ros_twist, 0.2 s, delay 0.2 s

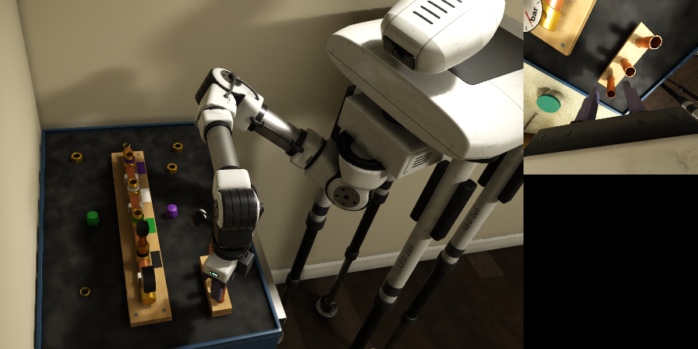R 618 64 81, 0 -1 -100, -85 -53 1, 43. Base. Camera 974 502 923, -49 -54 -69, -82 55 15

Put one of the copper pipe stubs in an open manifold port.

twist: {linear: {x: 0.000, y: 0.000, z: 0.000}, angular: {x: 0.00, y: 0.00, z: 0.00}}
gripper: {position: 0.003}
cmd_vel: {linear: {x: 0.000, y: 0.000}, angular: {z: 0.00}}
